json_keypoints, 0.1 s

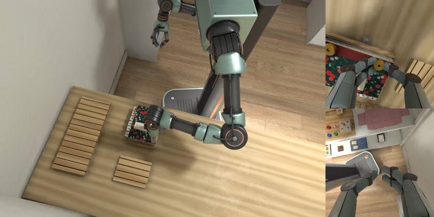R 275 -149 83, 12 38 -92, 91 -42 -6, 8, tips 0 -13 146, 12 12 146, -12 12 147. L 342 404 84, 1 0 -100, 3 100 0, 14, tips 0 16 145, 12 -15 146, -12 -14 146. Base. Camera 380 802 1245, -8 -42 -90, -100 7 5
{"right": {"points": [260.9, -194.3, 193.5, 262.6, -142.9, 84.2, 287.8, -154.6, 82.7], "thumb": [0.0, -13.1, 145.5], "index": [11.5, 11.5, 146.1], "middle": [-11.5, 12.1, 146.6]}, "left": {"points": [340.9, 403.9, 204.1, 342.3, 421.1, 84.1, 341.3, 387.5, 84.0], "thumb": [0.0, 16.5, 145.1], "index": [11.5, -14.7, 146.3], "middle": [-11.5, -13.8, 146.3]}, "base": [0.0, 0.0, 0.000]}

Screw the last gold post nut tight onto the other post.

{"right": {"points": [261.4, -194.4, 193.4, 262.9, -142.9, 84.1, 288.2, -154.6, 82.5], "thumb": [0.0, -12.6, 145.1], "index": [11.5, 11.6, 146.1], "middle": [-11.5, 12.2, 146.6]}, "left": {"points": [342.2, 403.3, 204.0, 347.8, 412.3, 84.0, 337.7, 395.1, 83.9], "thumb": [0.0, 2.6, 139.6], "index": [11.5, -4.1, 142.7], "middle": [-11.5, -3.2, 142.3]}, "base": [0.1, -0.1, 0.000]}
